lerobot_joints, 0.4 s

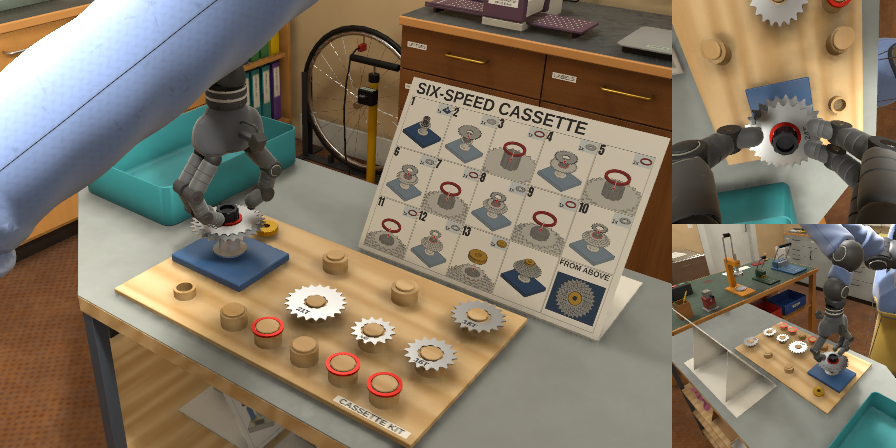R joints -41 136 37 113 -64 25 8, 699 -365 109, -1 0 -100, -78 63 1, 49, tips 0 -36 160, 15 36 164, -15 36 164. Torso joints 574. Base. Camera -314 -760 691, 85 19 -49, 23 -97 1
{"j1.pos": -40.7, "j2.pos": 136.1, "j3.pos": 36.8, "j4.pos": 113.0, "j5.pos": -63.6, "j6.pos": 25.2, "j7.pos": 7.6, "grip.pos": 32, "thumb_x.pos": 0.0, "thumb_y.pos": -36.0, "thumb_z.pos": 160.2, "index_x.pos": 15.2, "index_y.pos": 35.6, "index_z.pos": 163.7, "middle_x.pos": -15.2, "middle_y.pos": 35.8, "middle_z.pos": 163.8, "t1.pos": 573.8, "forward.pos": 0.0, "left.pos": 0.0, "turn_left.pos": 0.0}

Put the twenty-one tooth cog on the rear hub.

{"j1.pos": -34.5, "j2.pos": 128.5, "j3.pos": 33.6, "j4.pos": 115.9, "j5.pos": -69.5, "j6.pos": 24.3, "j7.pos": 15.8, "grip.pos": 63, "thumb_x.pos": 0.0, "thumb_y.pos": -60.0, "thumb_z.pos": 176.2, "index_x.pos": 15.2, "index_y.pos": 59.0, "index_z.pos": 177.5, "middle_x.pos": -15.2, "middle_y.pos": 58.3, "middle_z.pos": 177.6, "t1.pos": 572.7, "forward.pos": 0.0, "left.pos": 0.1, "turn_left.pos": 0.0}
